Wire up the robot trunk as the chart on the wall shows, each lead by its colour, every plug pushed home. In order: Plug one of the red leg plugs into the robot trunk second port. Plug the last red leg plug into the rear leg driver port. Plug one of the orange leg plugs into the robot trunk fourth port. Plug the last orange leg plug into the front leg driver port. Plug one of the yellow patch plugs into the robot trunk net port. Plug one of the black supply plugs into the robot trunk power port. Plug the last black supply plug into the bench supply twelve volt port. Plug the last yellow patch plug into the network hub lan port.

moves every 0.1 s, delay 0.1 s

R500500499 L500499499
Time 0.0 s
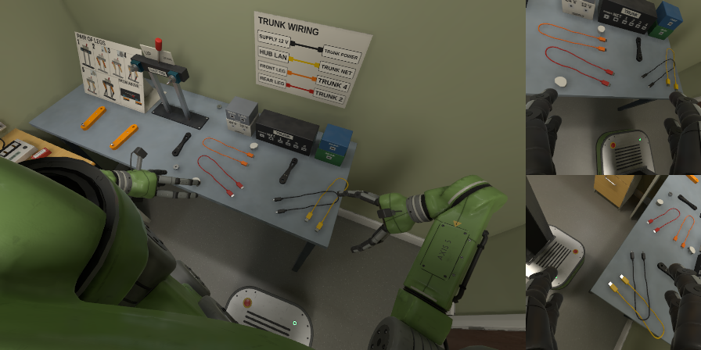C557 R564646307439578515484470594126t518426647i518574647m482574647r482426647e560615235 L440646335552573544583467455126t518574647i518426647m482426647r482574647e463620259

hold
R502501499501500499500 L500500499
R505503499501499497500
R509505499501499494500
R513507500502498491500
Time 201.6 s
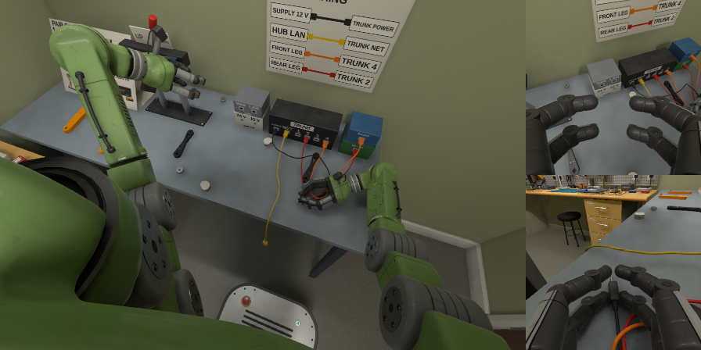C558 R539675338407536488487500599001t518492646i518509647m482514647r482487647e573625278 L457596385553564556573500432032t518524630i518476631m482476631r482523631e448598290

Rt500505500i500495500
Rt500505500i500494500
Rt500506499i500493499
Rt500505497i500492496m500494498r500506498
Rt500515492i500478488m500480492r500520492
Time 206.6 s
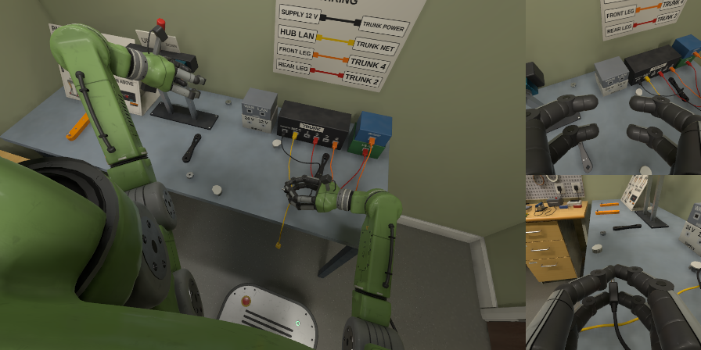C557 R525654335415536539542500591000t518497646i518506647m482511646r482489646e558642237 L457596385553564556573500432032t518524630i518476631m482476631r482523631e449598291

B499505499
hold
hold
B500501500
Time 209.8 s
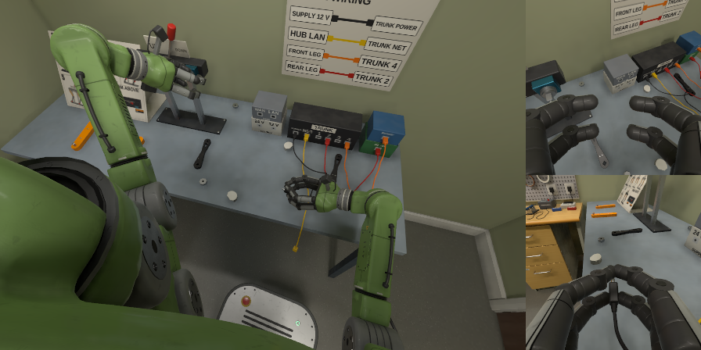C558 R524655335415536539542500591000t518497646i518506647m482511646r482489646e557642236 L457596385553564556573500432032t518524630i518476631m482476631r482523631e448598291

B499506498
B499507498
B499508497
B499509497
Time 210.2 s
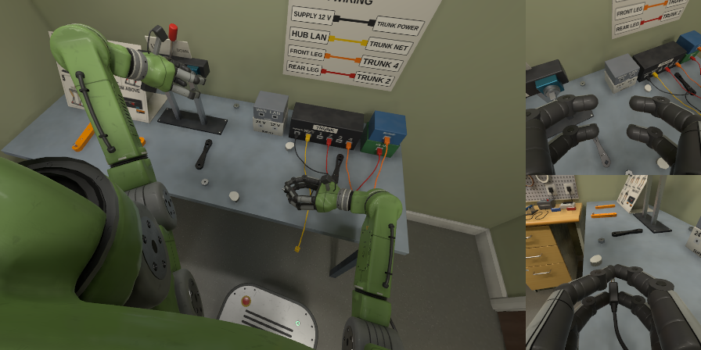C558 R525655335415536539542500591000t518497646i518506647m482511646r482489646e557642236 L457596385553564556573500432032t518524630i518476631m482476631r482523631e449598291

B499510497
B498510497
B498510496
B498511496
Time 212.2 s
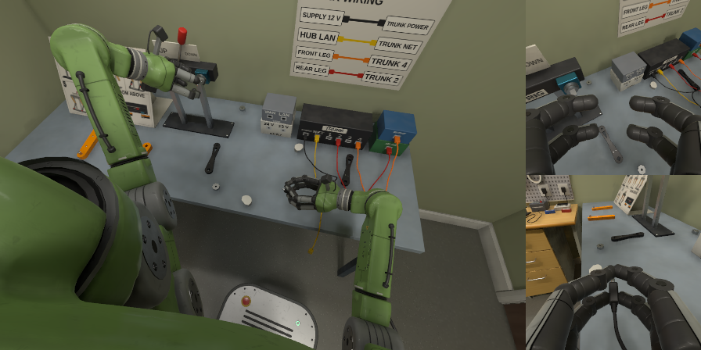C558 R525655335415536539542500591000t518497646i518506647m482511646r482489646e557642236 L457596385553564556573500432032t518524630i518476631m482476631r482523631e449598291

B499505498
B499506498
B499507498
B499509497
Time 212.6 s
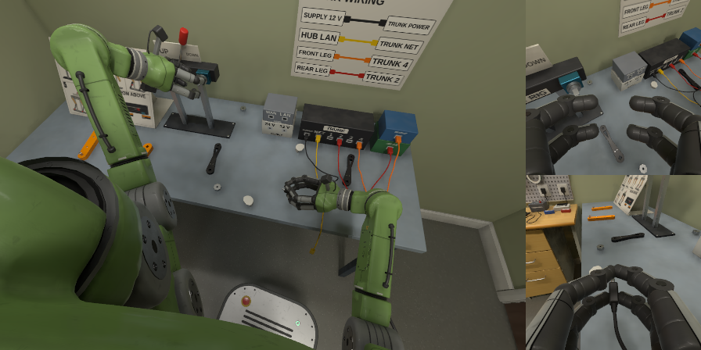C558 R525655335415536539542500591000t518497646i518506647m482511646r482489646e558642236 L457596385553564556573500432032t518524630i518476631m482476631r482523631e449598291

B499509497
B498510497
B498510497
B498511496
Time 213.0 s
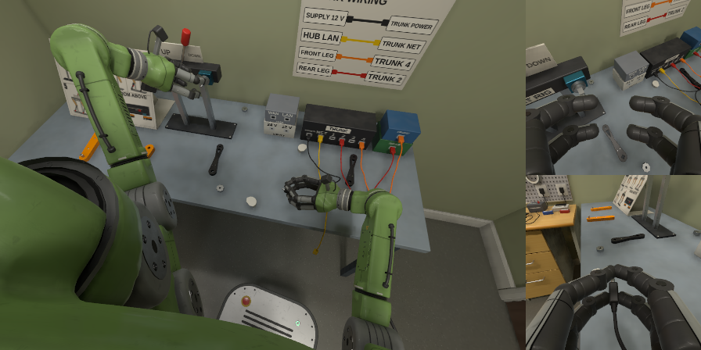C558 R525655335415536539542500591000t518497646i518506647m482511646r482489646e558642236 L457596385553564556573500432032t518524630i518476631m482476631r482523631e449598290

B499511496
B498511496
B498511497
B498511497
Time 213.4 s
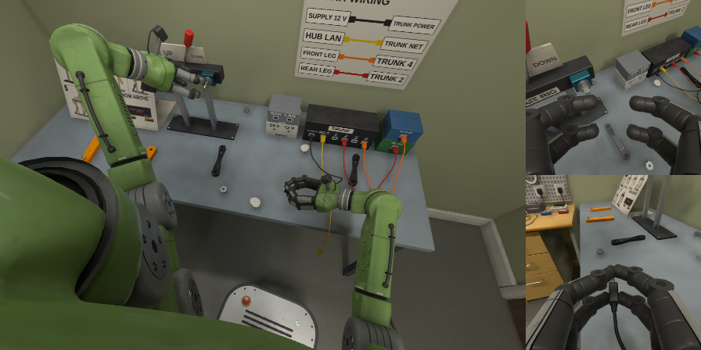C558 R525655335415536539542500591000t518497646i518506647m482511646r482489646e558642236 L457596385553564556573500432032t518524630i518476631m482476631r482523631e449598290

B499510497
B499509496
B499508497
B499508497
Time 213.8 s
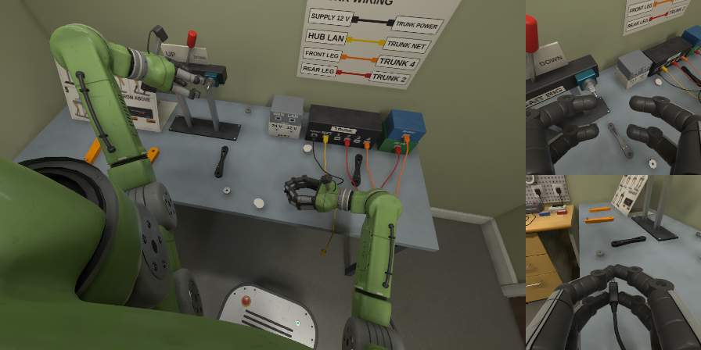C558 R525655335415536539542500591000t518497646i518506647m482511646r482489646e558642236 L457596385553564556573500432032t518524630i518476631m482476631r482523631e449598291

B499507498
B499505498
B499504499
hold
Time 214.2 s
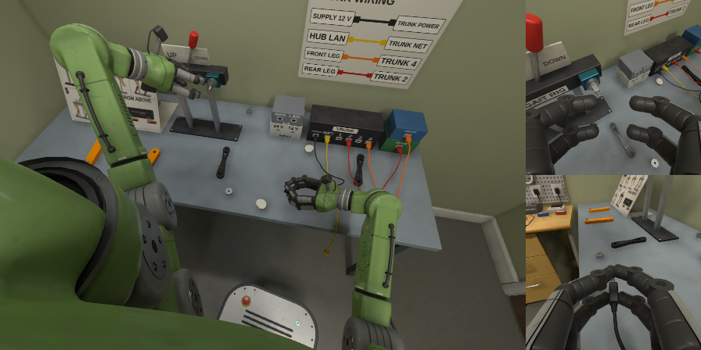C558 R525655335415536539542500591000t518497646i518506647m482511646r482489646e558642236 L457596385553564556573500432032t518524630i518476631m482476631r482523631e449598291

hold
B500501500
B500503499
B499506498
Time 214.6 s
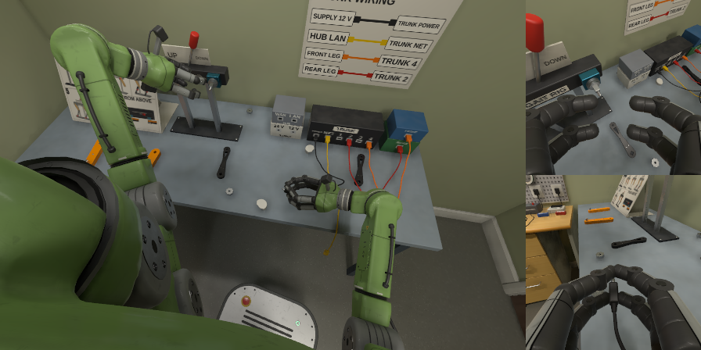C558 R525655335415536539542500591000t518497646i518506647m482511646r482489646e557642236 L457596385553564556573500432032t518524630i518476631m482476631r482523631e448598291

B499508497
B499510497
B499509497
B498508497
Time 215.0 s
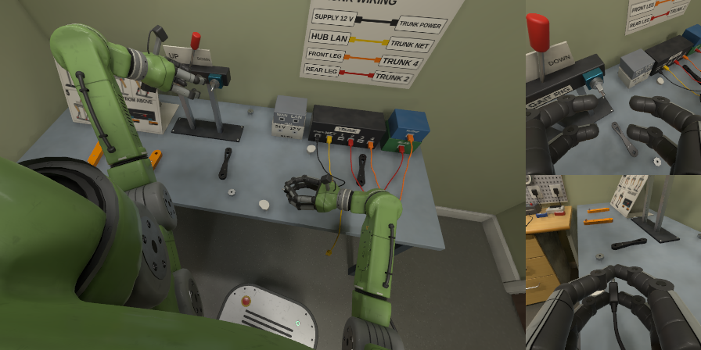C558 R525655335415536539542500591000t518497646i518506647m482511646r482489646e558642236 L457596385553564556573500432032t518524630i518476631m482476631r482523631e449598291

B499506498
hold
hold
hold
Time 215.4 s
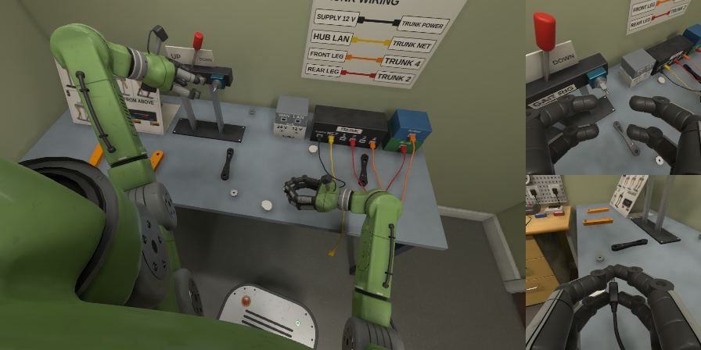C558 R525655335415536539542500591000t518497646i518506647m482511646r482489646e558642236 L457596385553564556573500432032t518524630i518476631m482476631r482523631e449598291

hold
hold
hold
R501501504500505500500
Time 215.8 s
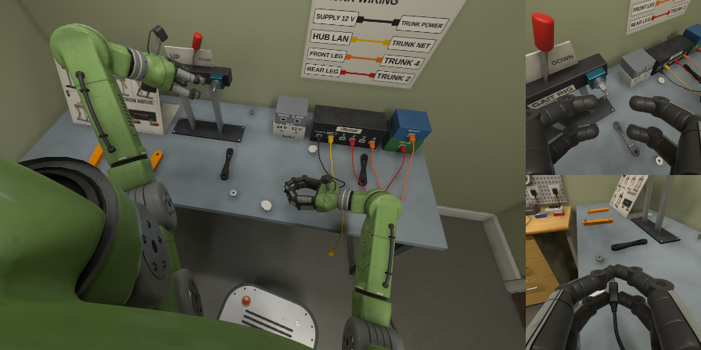C558 R525655335415536539542500591000t518497646i518506647m482511646r482489646e557642236 L457596385553564556573500432032t518524630i518476631m482476631r482523631e448598291

R502502510500510500500
R502503515500515500500
R503504519501518500500
R504506523501520500500
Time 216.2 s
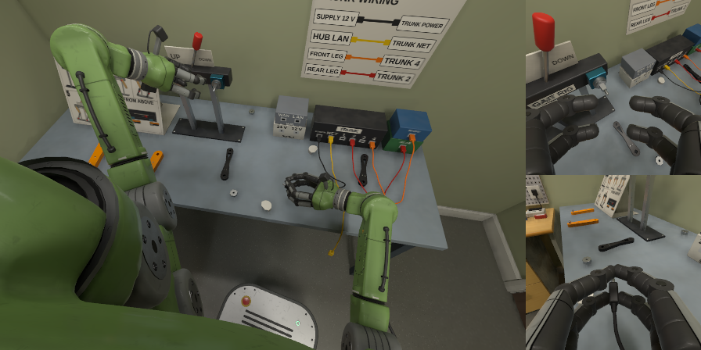C558 R525656340422536551555501583000t518497646i518506647m482511646r482489646e556642234 L457596385553564556573500432032t518524630i518476631m482476631r482523631e448598291

R504506525500521500500
R504505527500521500500
R504506528501521500500
R504507528501521500500
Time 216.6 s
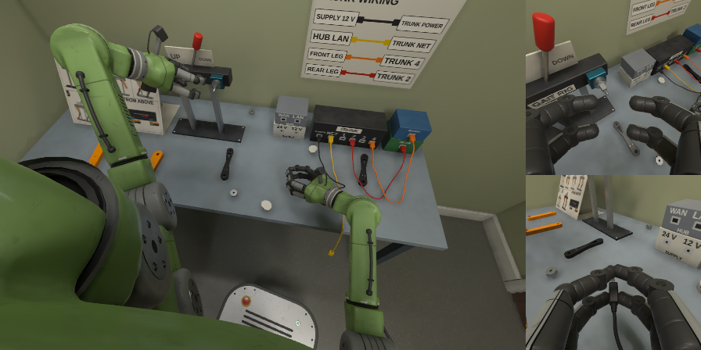C558 R527658352439536571576501565000t518497646i518506647m482511646r482489646e555643231 L457596385553564556573500432032t518524630i518476631m482476631r482523631e449598291

R504507527500521500500
R504505527500522499500
R504505528501522499500
R503505528501521500500
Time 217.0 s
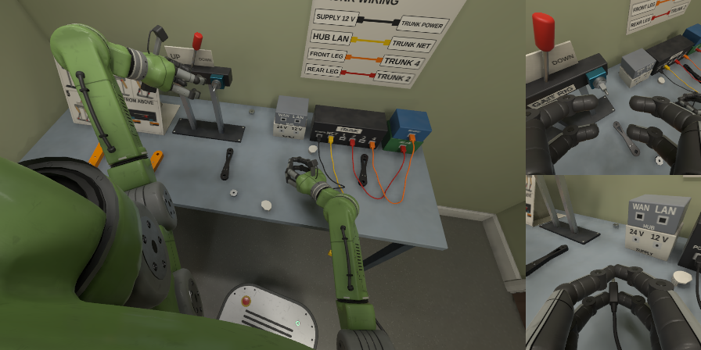C558 R529662364463537585592500540000t518497646i518506647m482510646r482489646e554643233 L457596385553564556573500432032t518524630i518476631m482476631r482523631e449598291

R503506528501521500500
R503505528500521500500
R503505528500521500500
R503504528501521500500
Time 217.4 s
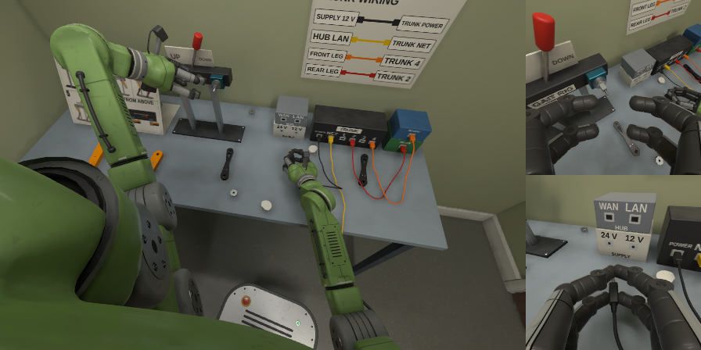C558 R531665376488537592599500513000t518497646i518506647m482510646r482489646e552641240 L457596385553564556573500432032t518524630i518476631m482476631r482523631e449598291

R503504526501520500500
R503502522501517500500
R503501518500514500500
R503500514500509500500
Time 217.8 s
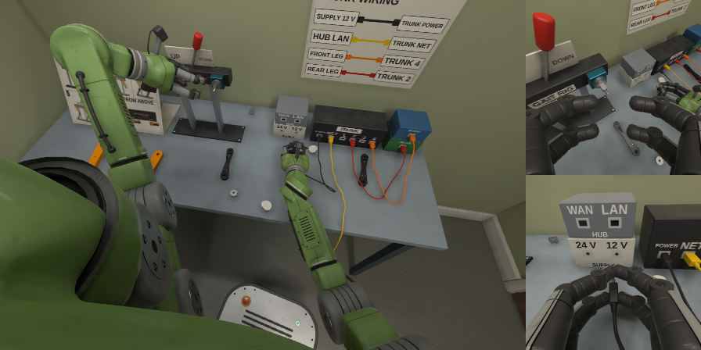C558 R533667386512536593599500488000t518497646i518506647m482510646r482489646e547639252 L457596385553564556573500432032t518524630i518476631m482476631r482523631e449598290

R502499510
hold
hold
hold
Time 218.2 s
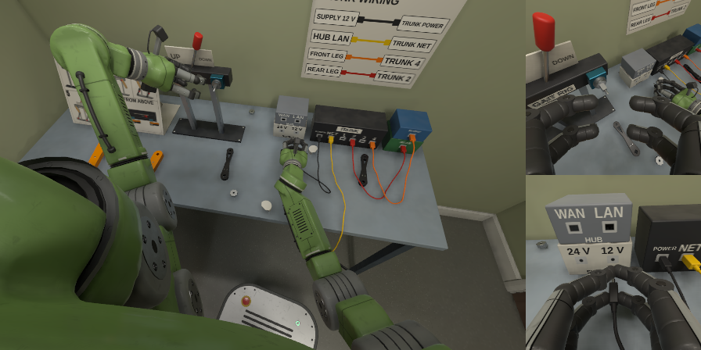C558 R534667390517536592598500482000t518497646i518506647m482510646r482489646e545637258 L457596385553564556573500432032t518524630i518476631m482476631r482523631e449598290

hold
R501500507498500500500
R503501516496500500500
R504500522495501501500
R504501523495501501500
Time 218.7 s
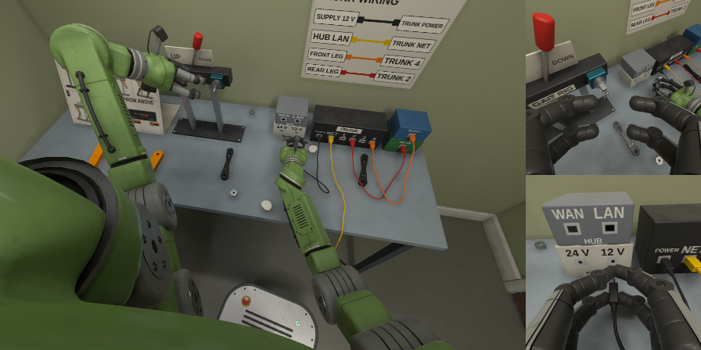C558 R534667393517538591598500482000t518497646i518506647m482510646r482489646e544635262 L457596385553564556573500432032t518524630i518476631m482476631r482523631e449598291

R504499520495500501500
R503498514
R502498506498500501500
hold
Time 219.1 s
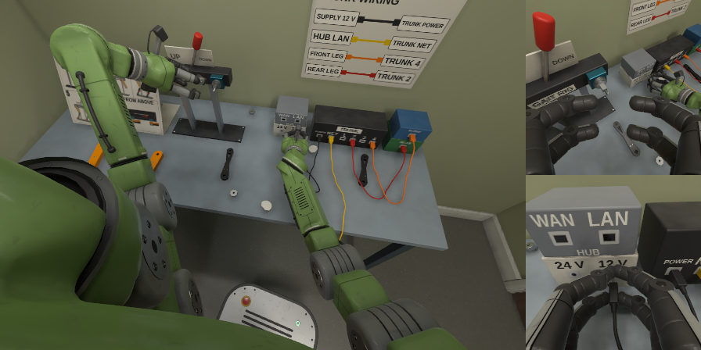C558 R536668401517544588598500481000t518497646i518506647m482510646r482489646e543630271 L457596385553564556573500432032t518524630i518476631m482476631r482523631e449598290

hold
hold
R501499502
R501500504
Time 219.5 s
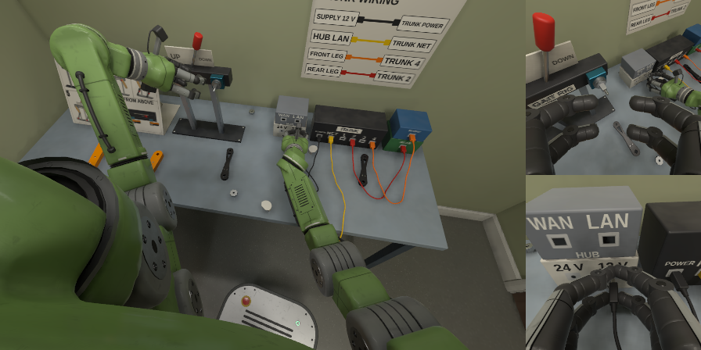C558 R536668402517545588598500481000t518497646i518506647m482510646r482489646e543629272 L457596385553564556573500432032t518524630i518476631m482476631r482523631e449598290

R501499505501500500500
R502500504502500500500
R502499504507501499500
R502499503512500498500
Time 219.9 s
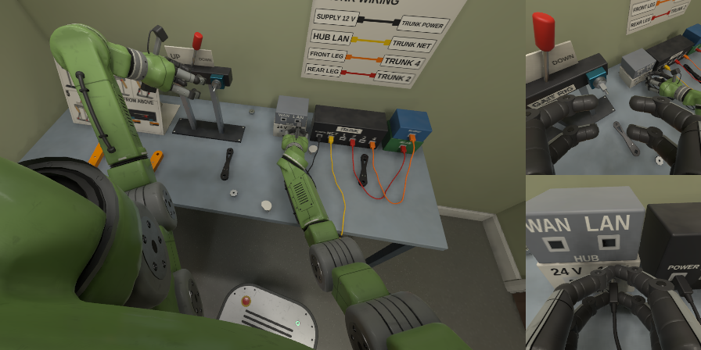C558 R536668404517543589598500481000t518497646i518506647m482510646r482489646e543628274 L457596385553564556573500432032t518524630i518476631m482476631r482523631e449598290

R501498504513500498500
R501498505510500498500
R501496504506500499500
R502494505
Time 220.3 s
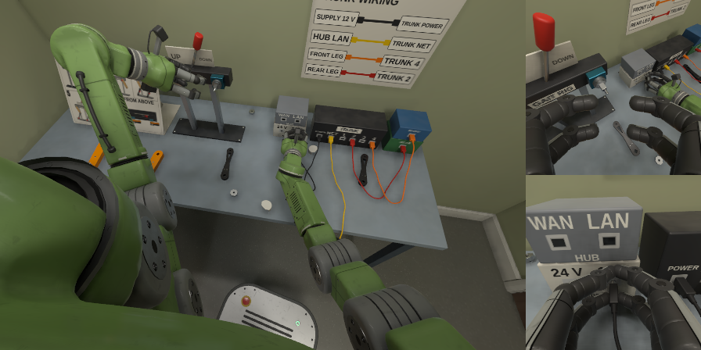C557 R536669405518530594598500481000t518497646i518506647m482510645r482490645e543630274 L457596385553564556573500432032t518524630i518476631m482476631r482523631e449598291

hold
R502494505502500500500
hold
hold
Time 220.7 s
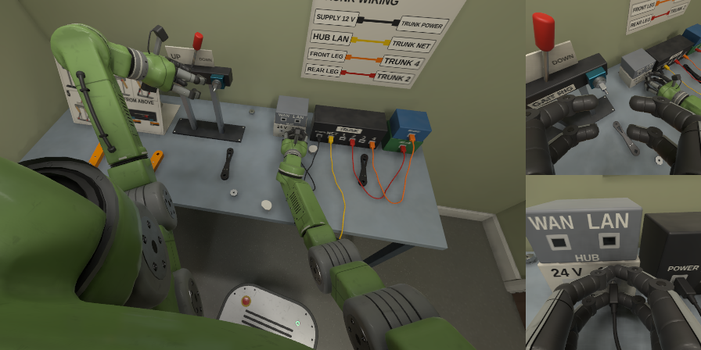C557 R536669405518529594598500481000t518497646i518506647m482510645r482490645e543630274 L457596386553564556573500432032t518524630i518476631m482476631r482523631e449598291

R502495505500500500500
R501495505497500501500
R501495505497500501500
R501495505498500501500
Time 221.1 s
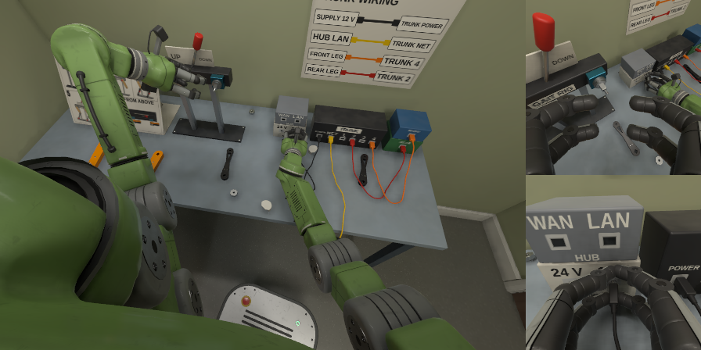C557 R536669405518533593598500481000t518497646i518506647m482510645r482490645e543629275 L457596386553564556573500432032t518524630i518476631m482476631r482523631e449598291

R502495506
hold
R502495506502500500500
hold
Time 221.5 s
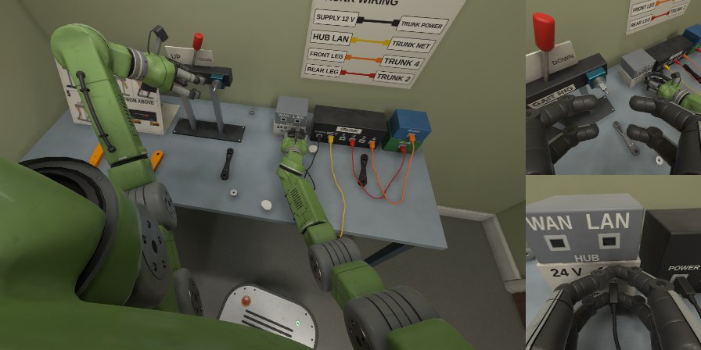C557 R536669406518535592598500481000t518497646i518506647m482510645r482490645e543629275 L457596386553564556573500432032t518524630i518476631m482476631r482523631e449598292

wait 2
R501494506
R501493506
R502492506502500500500
hold
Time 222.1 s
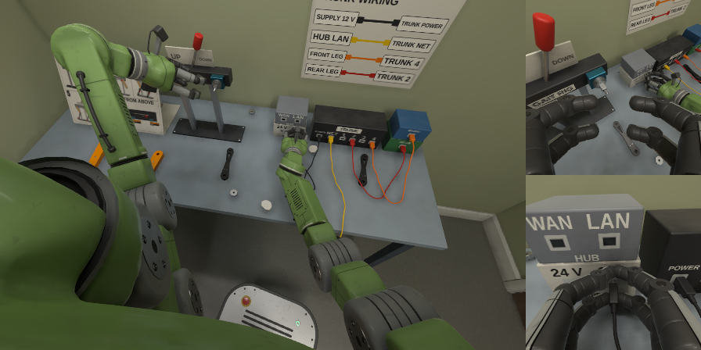C557 R536669405518534592598500481000t518497646i518506647m482510645r482490645e543629275 L457596386553564556573500432032t518524630i518476631m482476631r482523631e449598291

hold
hold
R501493504500500500500
R501493503499500501500
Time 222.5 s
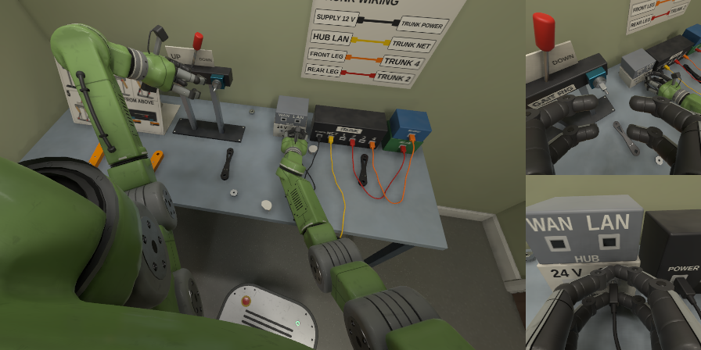C557 R536668405518534592598500481000t518497646i518506647m482510645r482490645e543629275 L457596386553564556573500432032t518524630i518476631m482476631r482523631e449598291

hold
R501495503
hold
hold
R501496502t501525484i500463474m500467480r500533480
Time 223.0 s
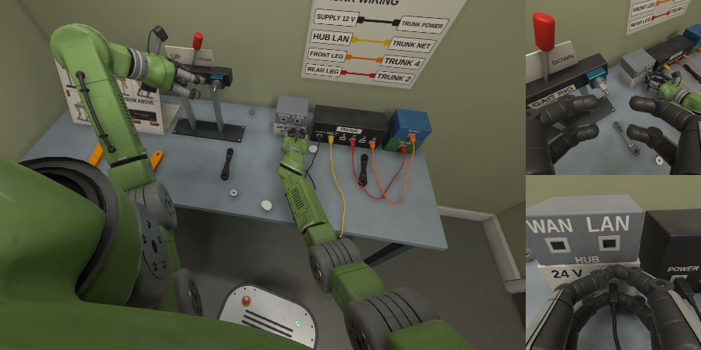C558 R536668405518536592598500481000t518497646i518506647m482510645r482490645e543629274 L457596385553564556573500432032t518524630i518476631m482476631r482523631e449598291

R501496502502499500500t501521488i500468480m500472485r500528485
R501497502503499499500t500518490i500472484m500476488r500524488
R501497502504500499500t500516491i500475486m500479490r500521490
Rt500515492i500477488m500482492r500519491
Rt500514493i500479489m500483493r500518492
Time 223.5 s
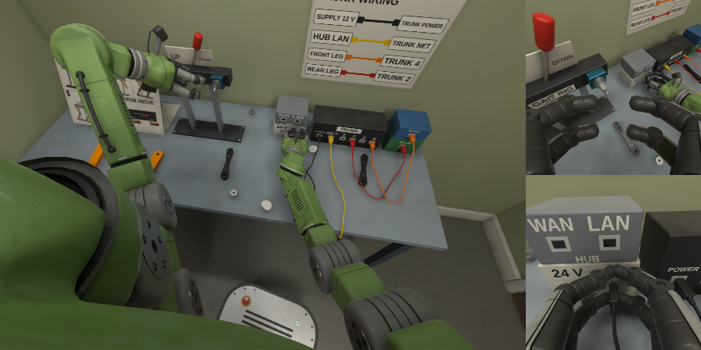C558 R536668405518533593598500481000t518497647i518506648m482511645r482489646e543630274 L457596385553564556573500432032t518524630i518476631m482476631r482523631e449598291

Rt500513494i500480490m500484494r500516493
Rt500512494i500481490m500485494r500515494
Ri500481491m500486494
R501495502t500512494i500482491r500514494
R501494502m500486494
Rm500487495
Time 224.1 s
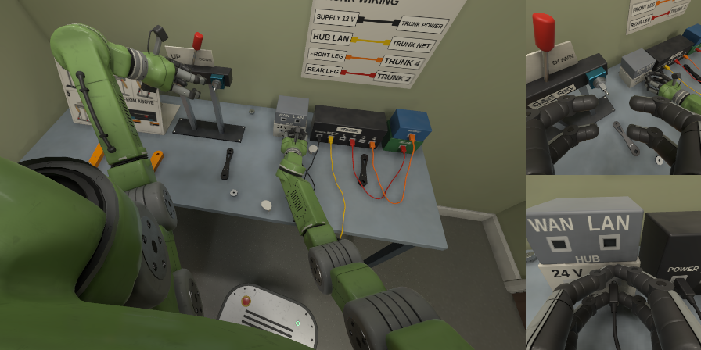C558 R536668405518533593598500481000t518496647i518507648m482511646r482489646e543630274 L457596385553564556573500432032t518524630i518476631m482476631r482523631e449598291

hold
Rt500511495i500483492r500514495
hold
Rt500514493i500479489m500483493r500518493
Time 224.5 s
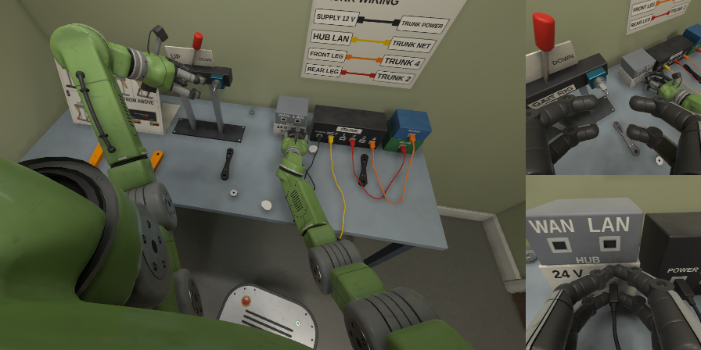C558 R536668405518533593598500481000t518496647i518507648m482511646r482489646e543630273 L457596385553564556573500432032t518524630i518476631m482476631r482523631e449598291

R501495502t500523486i500466478m500471484r500530483
R501495503t500531478i500457466m500461473r500540472
Rm500460473r500540472
R502495504i500457466
R502495506
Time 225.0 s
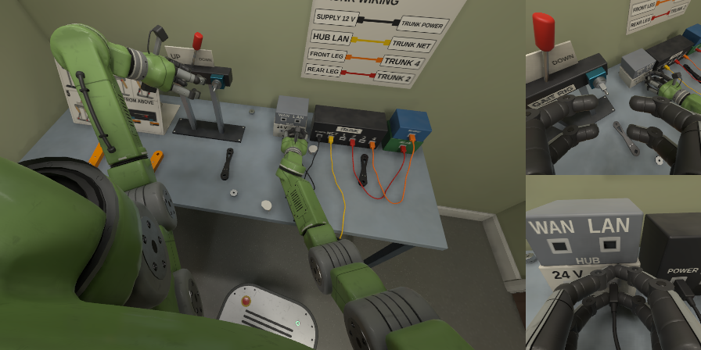C558 R536668405518533593598500481000t518498646i518506647m482511645r482490645e543630274 L457596385553564556573500432032t518524630i518476631m482476631r482523631e449598291

R502495507502500500500
hold
hold
hold
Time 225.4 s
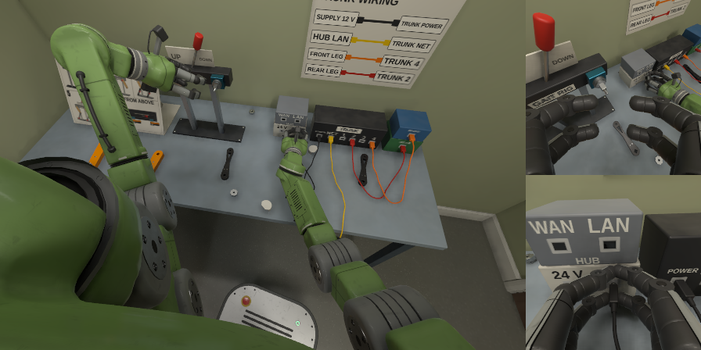C557 R536668406518532593598500481000t518497646i518506647m482510645r482489645e543629275 L457596386553564556573500432032t518524630i518476631m482476631r482523631e449598291

R502495508
R502495509
R502495510
R502494511
R503494512i500457467
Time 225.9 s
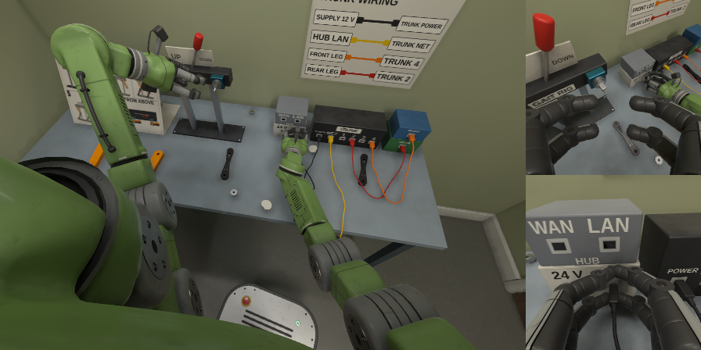C557 R536668406518532593598500481000t518497646i518506647m482511645r482490645e543629276 L457595386553564556573500432032t518524630i518476631m482476631r482523631e449598292

hold
hold
R502494508
R501495505
